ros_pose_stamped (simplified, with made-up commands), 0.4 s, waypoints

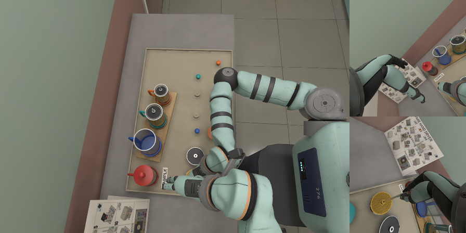R 441 8 1055, 0 0 -100, 87 49 0, 0, tips 13 31 105, 14 46 105, 5 37 58. L 467 34 1310, 0 0 -100, -100 0 0, 81, tips 13 10 103, 18 -89 104, 3 -90 105. Base. Camera 462 37 1854, 8 -31 -95, -100 -7 -7
right_pose: {position: {x: 0.4411, y: 0.0084, z: 1.0548}, orientation: {x: -0.504, y: -0.863, z: 0.003, w: 0.000}}
right_gripper: {position: 0.0000}
right_thumb: {thumb_x: 0.0125, thumb_y: 0.0311, thumb_z: 0.1047}
right_index: {index_x: 0.0136, index_y: 0.0459, index_z: 0.1054}
right_middle: {middle_x: 0.0053, middle_y: 0.0366, middle_z: 0.0578}
left_pose: {position: {x: 0.4668, y: 0.0344, z: 1.3103}, orientation: {x: 0.707, y: -0.707, z: -0.001, w: 0.001}}
left_gripper: {position: 0.0806}
left_thumb: {thumb_x: 0.0127, thumb_y: 0.0103, thumb_z: 0.1033}
left_index: {index_x: 0.0178, index_y: -0.0890, index_z: 0.1043}
left_middle: {middle_x: 0.0034, middle_y: -0.0895, middle_z: 0.1052}
base: {forward: 0.0000, left: 0.0000, turn_left: 0.000}

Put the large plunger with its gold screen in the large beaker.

right_pose: {position: {x: 0.5141, y: -0.0379, z: 1.1810}, orientation: {x: -0.537, y: -0.843, z: 0.001, w: -0.001}}
right_gripper: {position: 0.0002}
right_thumb: {thumb_x: 0.0135, thumb_y: 0.0351, thumb_z: 0.1036}
right_index: {index_x: 0.0141, index_y: 0.0412, index_z: 0.1038}
right_middle: {middle_x: 0.0053, middle_y: 0.0365, middle_z: 0.0576}
left_pose: {position: {x: 0.4666, y: 0.0342, z: 1.3104}, orientation: {x: 0.707, y: -0.707, z: -0.001, w: 0.001}}
base: {forward: 0.0001, left: 0.0001, turn_left: 0.000}
